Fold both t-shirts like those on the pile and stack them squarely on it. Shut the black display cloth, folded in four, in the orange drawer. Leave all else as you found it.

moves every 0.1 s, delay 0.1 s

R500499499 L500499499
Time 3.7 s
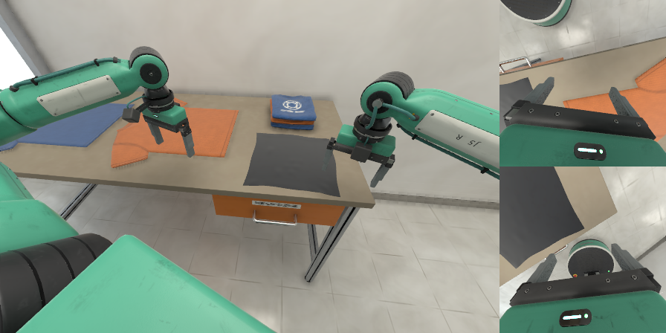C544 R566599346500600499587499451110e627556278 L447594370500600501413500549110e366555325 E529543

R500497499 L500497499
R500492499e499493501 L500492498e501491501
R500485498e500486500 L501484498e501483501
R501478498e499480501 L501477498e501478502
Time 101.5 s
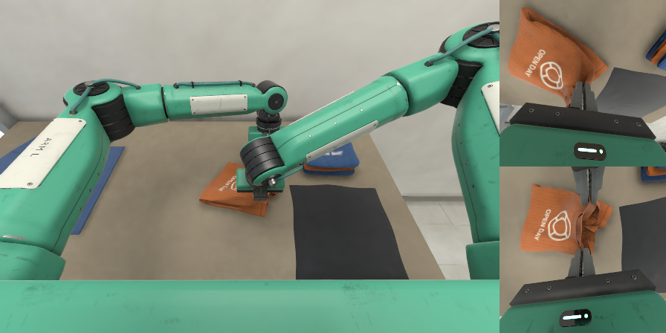C553 R507630328500597526600500500004e590542334 L514630352500596471600500500004e426567338 E500552

L499499499
hold
hold
hold
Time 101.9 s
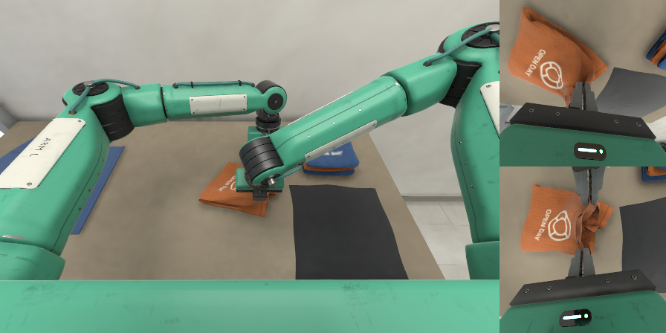C553 R507630328500597526600500499004e590542334 L514630352500596471600500500004e426567338 E500552

R501500498500500502500 L501500498500500502500
R502501498500500504500 L503501497500500504500
R504504496500500508500 L507503496500500507500
R505506495500500512500 L510505494500500510500
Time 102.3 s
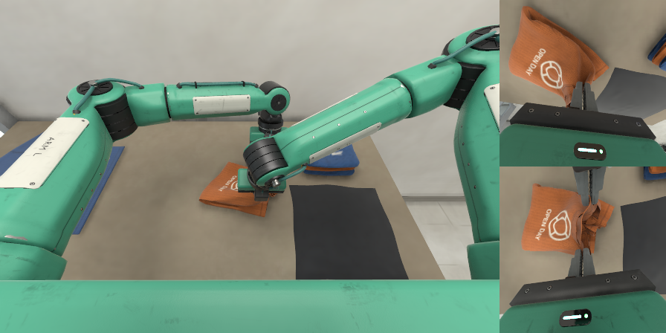C553 R507631328497597526600504499004e592543333 L515631351497595470600503500004e428567338 E500552

R506509494500500515500 L512508493501500512500
R505511494500500517500 L511509493501501513500
R504512494500500517500 L509510493500501514500
R503513494501500516500 L508511493500500514500
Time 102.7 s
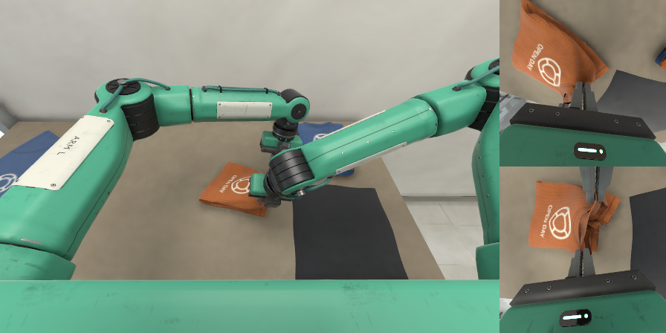C553 R509635326476594526597525499004e606552329 L519635349480594471598521499004e440566339 E500552

R502516493501500516500 L506513493500500514500
R502517493500500516500 L505514494500500513500
R501518494500500516500 L504514494501500513500e534506494
R501517495500500514500 L503513494501500512500e530506493
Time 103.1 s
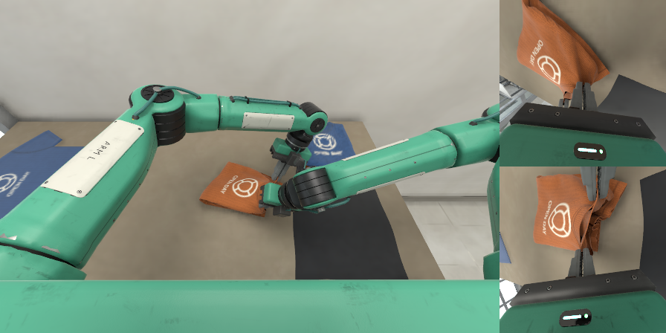C553 R510641324457587526590544499004e621565320 L521640347464588470593538499004e454569337 E500552

R500514495500500511500 L502510496500500508500e522507494
R500508497500499507505 L500506497500500505505
L499503498
hold
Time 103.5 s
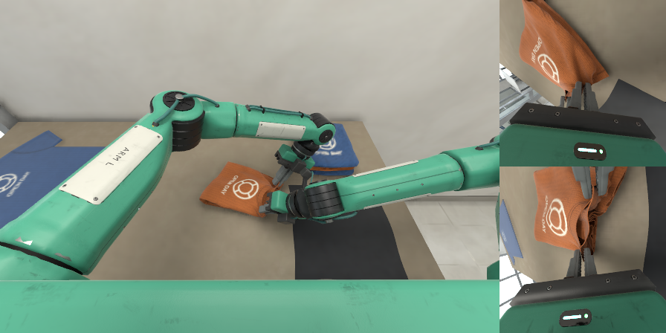C552 R511647322443578526581559500007e629575312 L522645345452583471587550500008e463571335 E500552

hold
R499498499500501500509 L499499499500500500509
L500498499
R500497499500500500508 L500496499500500500508
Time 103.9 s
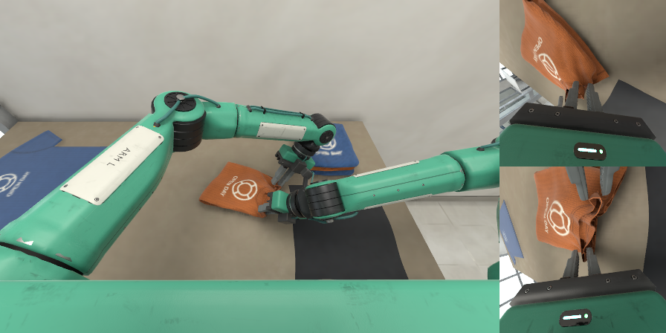C553 R511647322443578526581559499016e629575312 L523645345452583471586550500017e464571335 E500552

R500496499 L500495499
R500496498500500499504 L500495499500500499504
R502495498500500498500 L502495499500500498500
R505494498500499496505e497485504 L504493500501500497505
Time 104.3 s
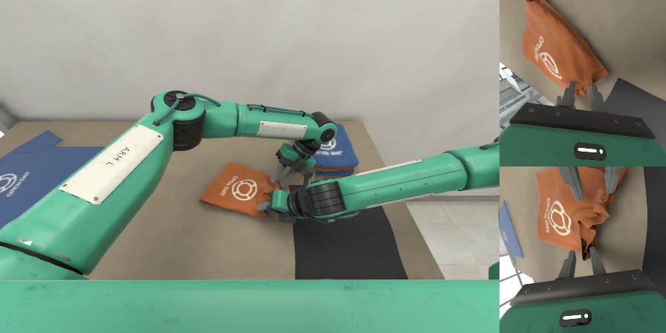C552 R511646322444578526581559499028e630574312 L523643345452583471587550500029e464571335 E500552

R507492498500499494500 L506490501501501496500
R508490497500500494504 L507488501501501496504
R508489496499500494500 L507487501501500496500
R508488496499500494503 L507486502501500495503
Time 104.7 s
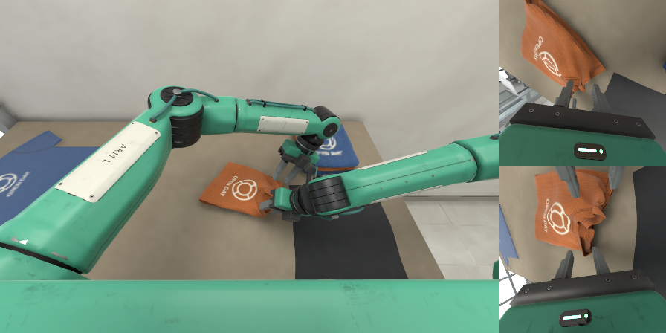C553 R515643322450583525585552500037e629568313 L526639346457586472589545500038e463569335 E500552

R505487496499499493500 L505486503501500494500
R502487495499499492500 L501487505502501493500
R499487495498499490500 L498487508503501492500
R497486494498499488500 L496487511503501491500e483488504
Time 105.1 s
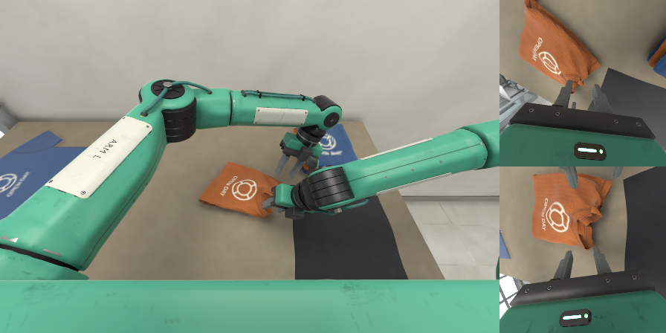C552 R517638320458588523590543500040e627561315 L528634348464590474593537500041e460566336 E500552

R495485494498499487500 L493486514504501491500e479487504
R493484493497500487500 L491485516504501491500
R491483492497500487500 L489485519504501490500
R490483492498499488500 L489485519504501490500
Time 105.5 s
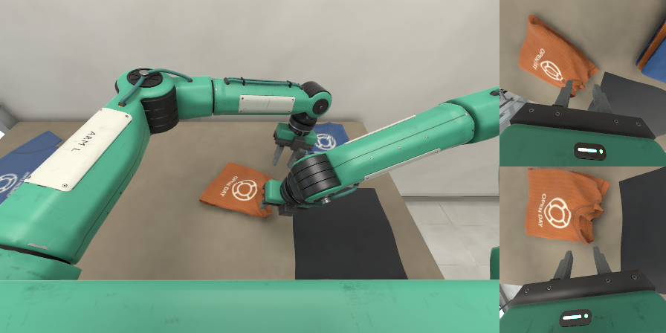C553 R515632318475595519597526499040e616550323 L526629354476595480597525500041e452561338 E500552

R493489495499499492500e477481509 L492490511
R497495497
L500499499
R501499499
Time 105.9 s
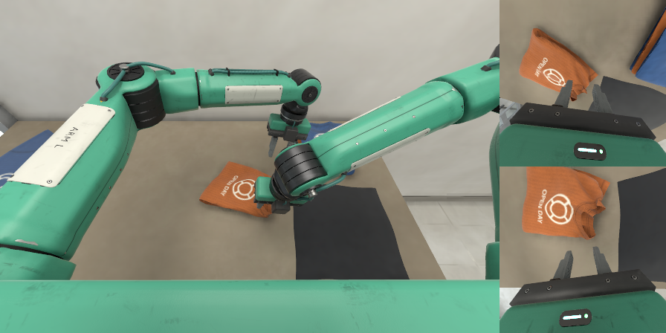C553 R513627316483597518599517500040e606542327 L523625359483597483598518500041e445559339 E500552

R500500500500500500497 L499500499500500500497
R497501501500501500500 L498501499500501499500
R495502501499502499495 L497503498500503498492
R493506504499504497500 L496506497500506497500
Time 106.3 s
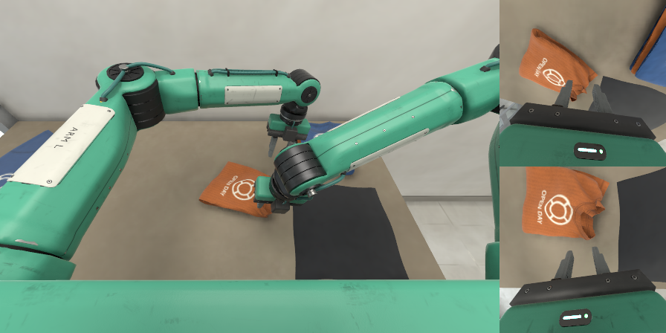C553 R513628317483597518599517499032e606542327 L523625359483597483599517499041e445559339 E500552

R491509506500505496493 L494509497500508496486
R490512508500506495500 L492513497499510495500
R490513508500507495493 L491515497499511495493e488508500
R490515507499508495500 L491517497499511495500
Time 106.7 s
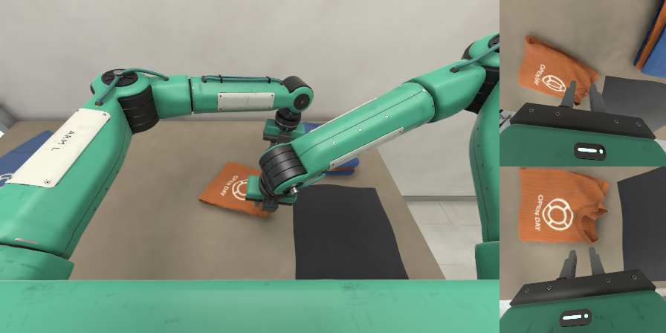C553 R510632320491598518599511491019e599544331 L521630358487598484598511486020e441562339 E500552

R491516506499507495496 L491517496499511495495
R492517506500507496500 L491519496499511495500
R493517506500507496500 L491520497500511495500
R494517505500506497500 L491521497499511496500
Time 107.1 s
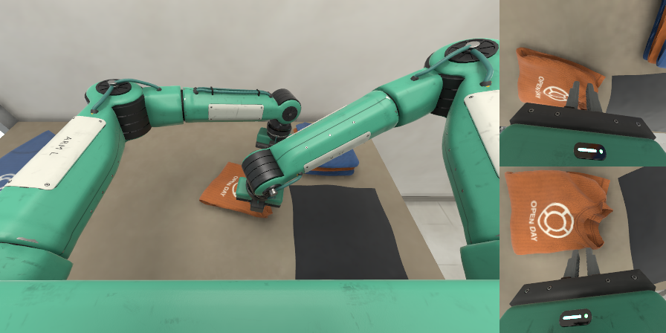C553 R506640323499598517598504480014e590548335 L518639357491598484595504470015e435567339 E500552

R495517504500504497500 L491519498499510497500
R496513502500503498500 L494515498499507498500
R498508501500502499497 L496509498500504499497
R499503500500501500500 L498504499
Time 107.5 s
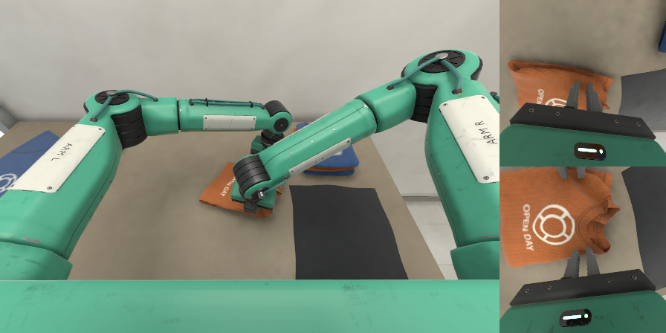C553 R504646325504599517597500474014e584553336 L515646356493598484591500459015e432572338 E500552

L499501499500501500500
hold
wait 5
L501498499
hold
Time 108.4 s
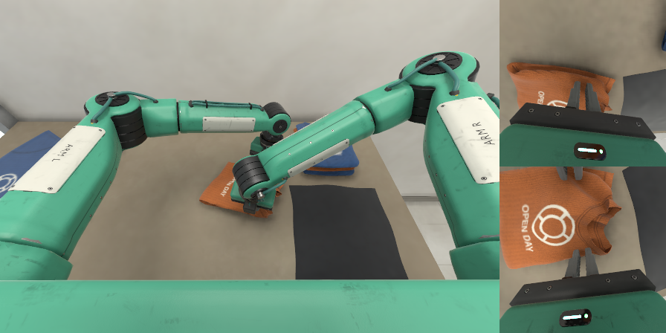C553 R504647325504599517597501474011e583554337 L514647356493598484590500457012e431573338 E500552

hold
hold
R500501499 L499501499
R500503499 L499504499
R500506499 L499507498
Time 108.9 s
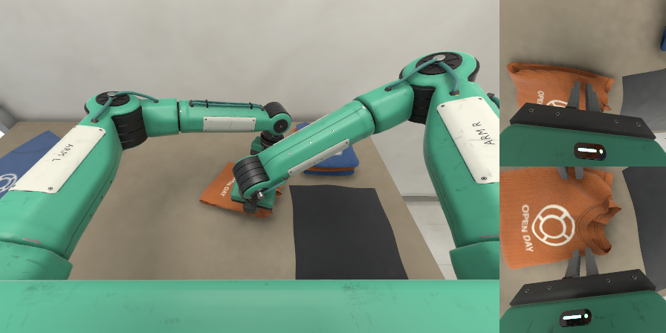C553 R504647325504599517597501474011e583554337 L514647356493598484590500457012e431573338 E500552

R500508498 L499508498
R500510498 L499509498
R500511498500500499500 L499510498
R500510498 L499510497
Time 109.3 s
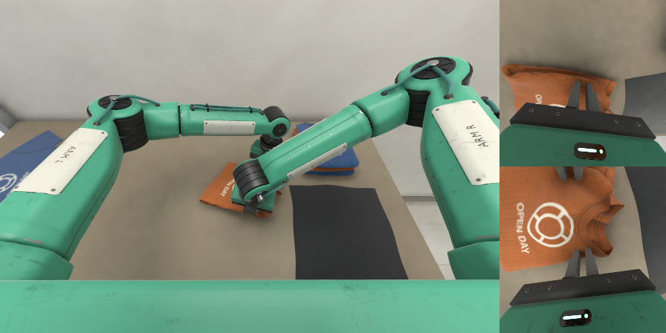C553 R504650325504599517597501474011e583556337 L514650356493598484590500457012e431575338 E500552

R499507498 L499508498
R499505498 L499505498
R500503499
R500502500 L499501499
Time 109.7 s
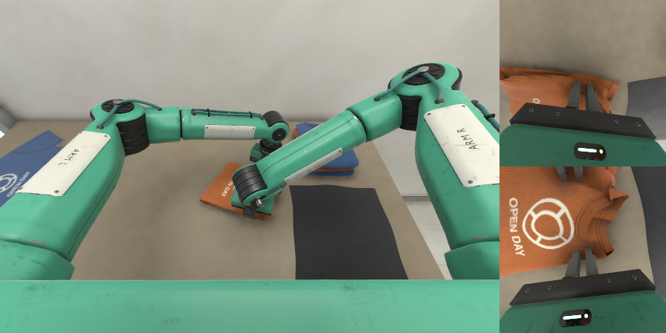C552 R504654324505598517597500474011e581559337 L514654356493598484590500457012e431577338 E500552

hold
hold
R500501499
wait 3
R500501499500501500500
R500501498 L500501500
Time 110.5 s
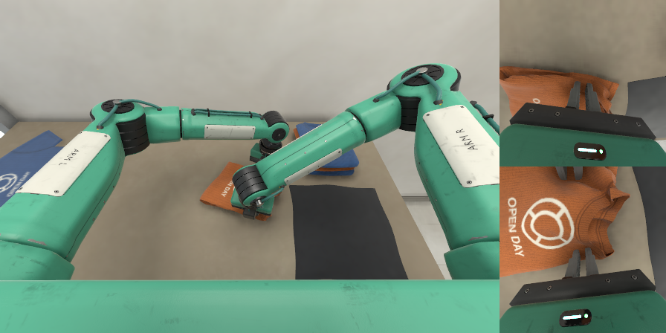C552 R504654325505598517597500474011e581559337 L514653356493598484590500457012e431577338 E500552

R499501497500502500500 L500501500501499500500
R499502496499502500500 L500501501
R498502495499503500500
R498501494499503500500 L500501502
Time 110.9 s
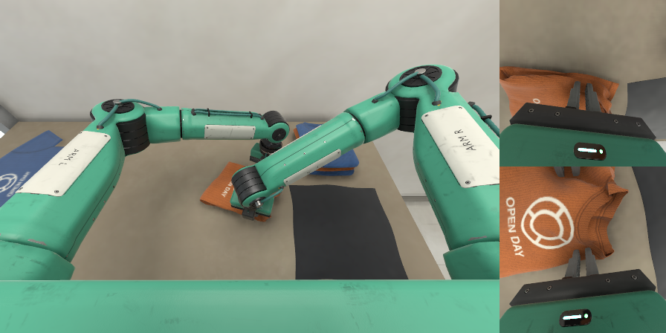C552 R504655324505599516596500471011e581560338 L514653356493599485591500458012e432577338 E500552

R498502493499503500500 L500501502501499499500
R498502494499503500500 L500501502
R498502494499503501500
R498502493499503501500 L500501502501499500500
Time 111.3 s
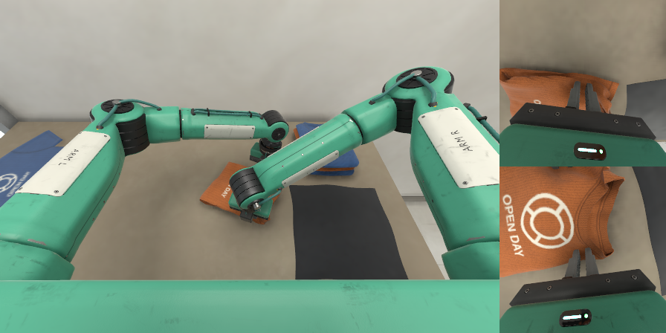C552 R503655322506599515594500467011e580561338 L514654357494599486591500459012e431577338 E500552

R498502493499503500500
R498502493498503500500 L500502502
R498502493498503500500 L500501502501499499500
R498502494499503500500 L500501502
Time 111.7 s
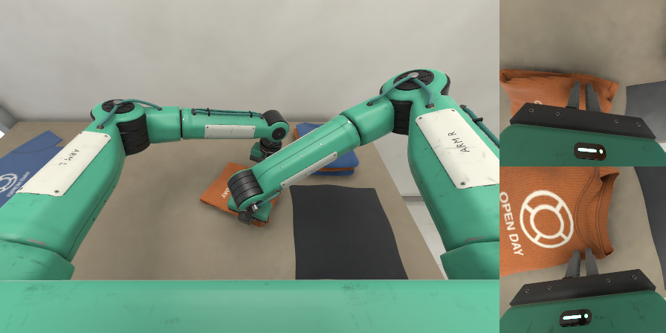C552 R502655320506599514593500463011e579562338 L515654358494599486592500460012e432577338 E500552

R498502494499503500500 L500501502
R499502495 L500501502501500500500
R499502496499501500500
R500502497499501500500
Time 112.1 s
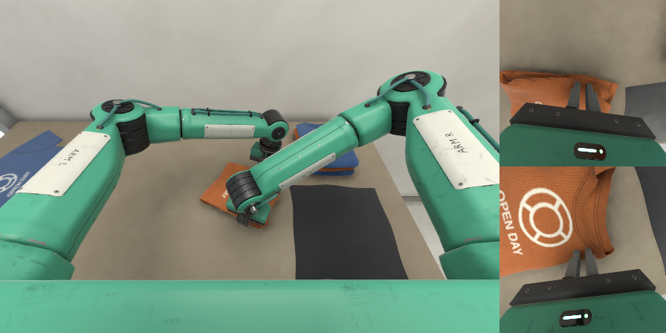C552 R502655319506599513591500460011e578563338 L515654358495599487592500460012e432577338 E500552

R500502497
hold
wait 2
R500497496 L499498501
R499491495 L499495502
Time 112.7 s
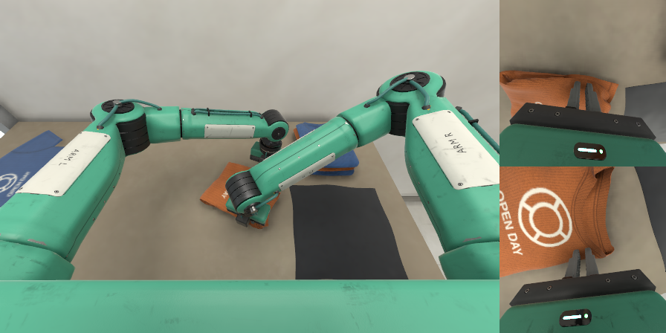C552 R502655318506599513591500459011e578563338 L515654358495599487592500460012e432577338 E500552

R499482494499500501500 L499489503
R498475494500501501505 L500484503501499500503
R497475496500506500500 L500480505500500499500
R495476497501511499505 L499478506499501498505
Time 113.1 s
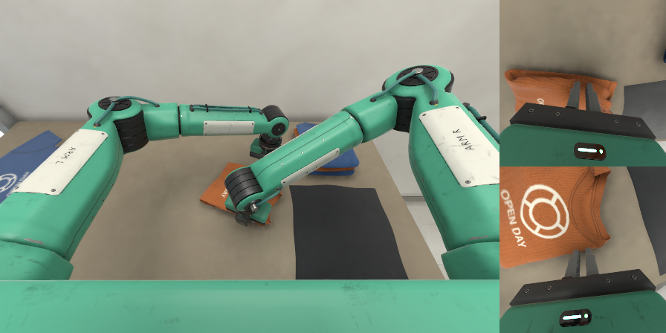C553 R501648316505599512591500458017e579559338 L514650359495599487592500461015e431575338 E500552

R494479499501515499500 L497479508499501498500
R492480500501517499505 L495481509498501497505
R490482500502517499500 L493482510497502496500
R489483499502517499505 L490482512497502496506
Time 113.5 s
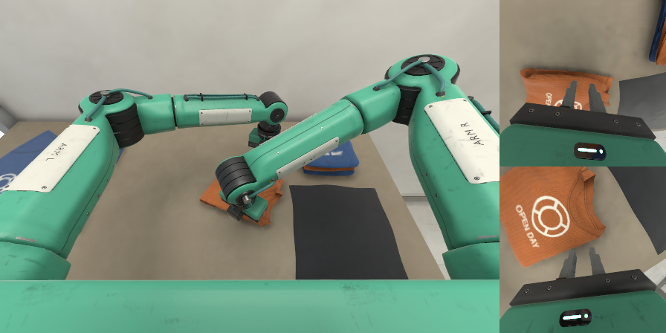C553 R499639316509599512581500441027e576555338 L514641363498599486591496460025e429572338 E500552

R488485499501517499500 L487483513498502496500
R486486500501517499505 L485484514498502496505e490493500
R484488501502517499500 L482485516497502496500
R482489501502517499504 L480486517497502496505
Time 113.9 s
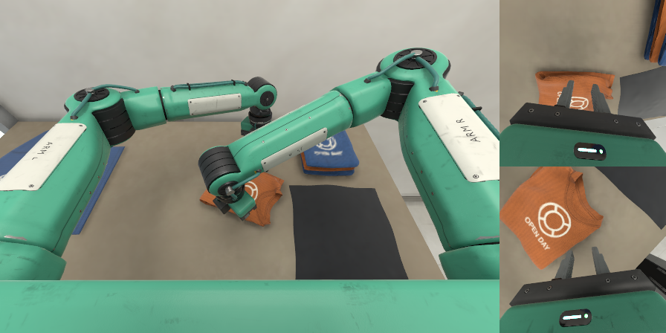C553 R495633316513599511566500425036e570553338 L509635368502598482590490457036e424570338 E500552

R481492502502517499500 L478489517497502496500
R481494502502516499503 L477491518498502497503
R482496502501514499500 L479493517498501497500
R485497502501511500500 L483495514498501498500
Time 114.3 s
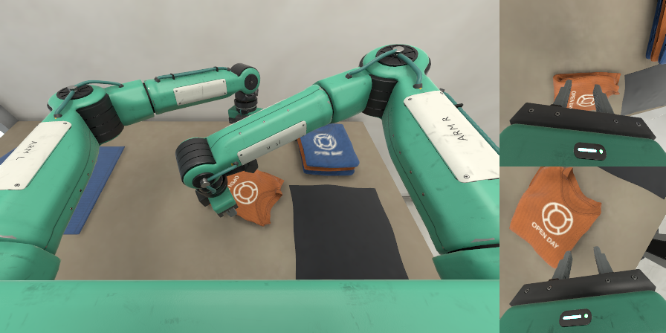C553 R487629317517598510546501411044e561552339 L501630376507597478588483455044e418568337 E500552

R490498501501508500500e488499499 L488497510499501498500
R494499500501505500500e492497499 L492498506
R497499500500503500500e498500500
R499500499500501500500 L499499500
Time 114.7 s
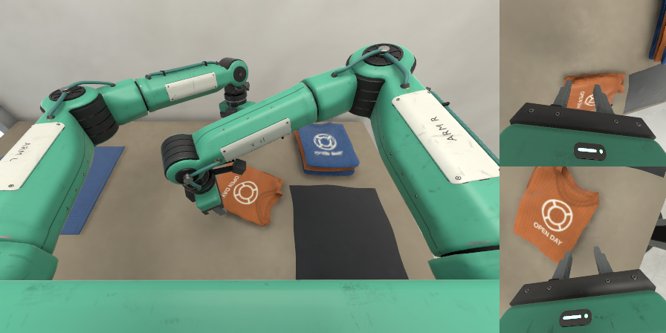C553 R481628318520598509531502405044e556551338 L494628381510596476587479454044e416569336 E500552

hold
R501500499
hold
hold
R502499499
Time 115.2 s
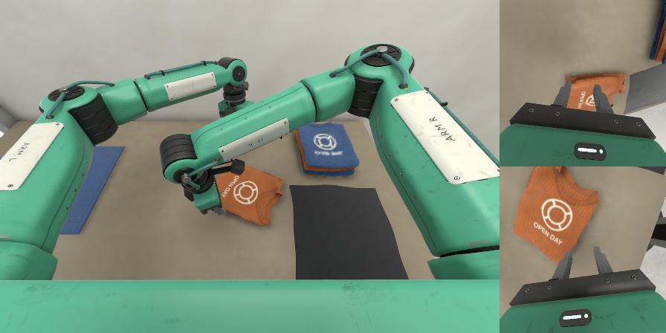C553 R481628319520598509530502405044e556551338 L493628382510596476587479454044e416569336 E500552

L502499499
hold
hold
hold
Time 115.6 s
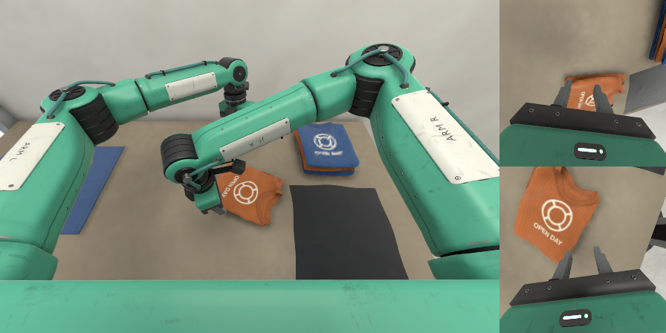C553 R481628319520598509530502405044e556551338 L494628382510597476587479454044e416569336 E500552

B500501500
B501509500
B503523500
L497499499 B504538500
B505549500
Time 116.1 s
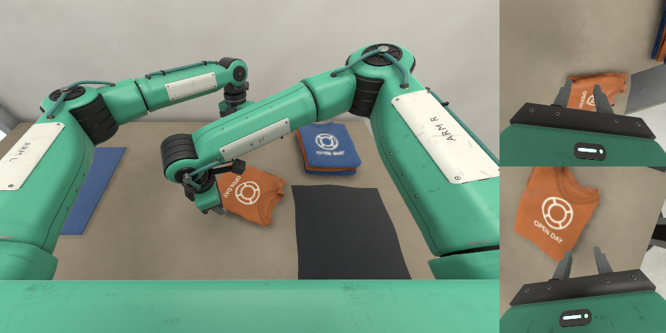C552 R481628319519598509530503405044e553551339 L493628382510597476587480454044e413569337 E500552

B506555500
R500499499 B507555500
B506548500
B504536500
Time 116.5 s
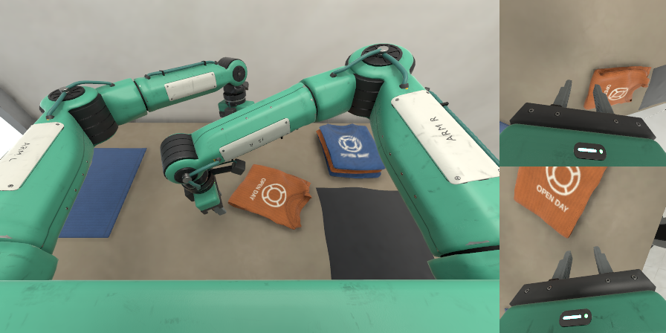C553 R482628319520598509530502405044e557551338 L494628382510596476587479454044e417569336 E500552

B502519500
hold
hold
hold
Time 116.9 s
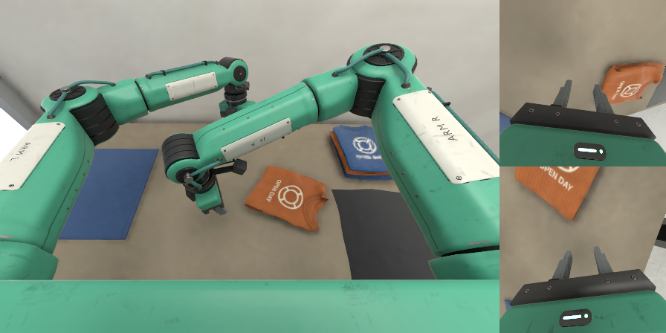C553 R482628318520598509530502405044e558551338 L495628382510596476587479454044e418569336 E500552

hold
hold
hold
hold
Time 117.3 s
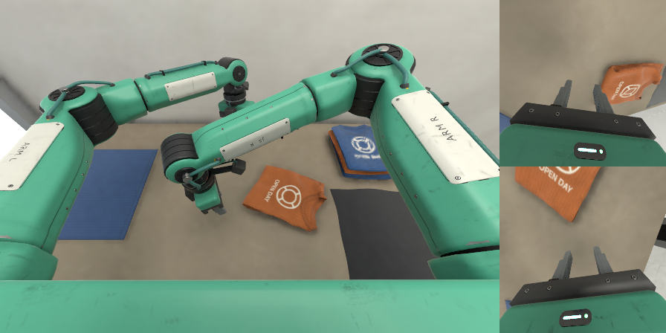C553 R481628319520598509530502405044e556551338 L494628382510596476587479454044e416569336 E500552

hold
R501499501501502500500 L501499498
R500499502501504500500 L501499498500500499500
R500499503502504499500 L502499497
